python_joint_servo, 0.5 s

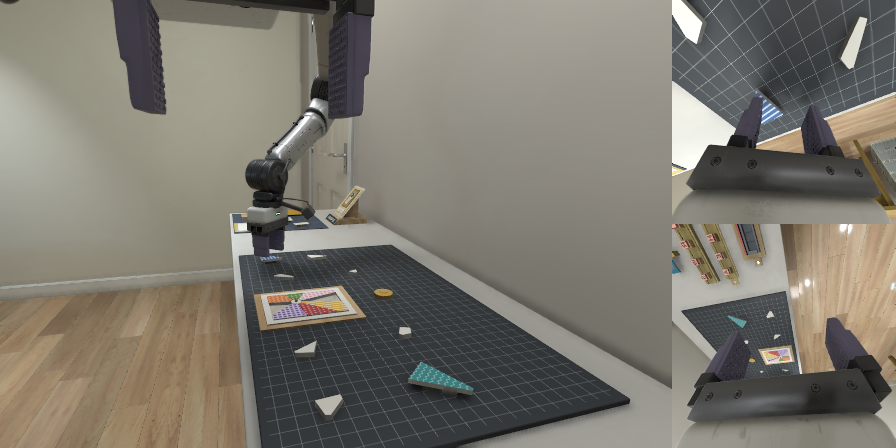R joints 55 -7 -51 53 37 -96 44, 599 50 337, 0 0 -100, 0 -100 0, 94. L joints -47 17 -38 102 -20 -57 98, -49 125 55, 0 0 -100, 75 -66 0, 50. Torso joints 710. Base. Camera 821 32 314, -93 28 -22, 28 96 1
right.servo_j([0.956, -0.125, -0.894, 0.919, 0.638, -1.676, 0.768])
right.gripper.move(0.094)
left.servo_j([-0.813, 0.298, -0.663, 1.777, -0.354, -0.992, 1.715])
left.gripper.move(0.050)
torso.move(0.710)
base.move(0.000, 0.000, 0.000)

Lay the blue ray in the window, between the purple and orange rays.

right.servo_j([0.955, -0.125, -0.895, 0.919, 0.637, -1.674, 0.768])
left.servo_j([-0.848, 0.266, -0.648, 1.710, -0.409, -0.918, 1.788])
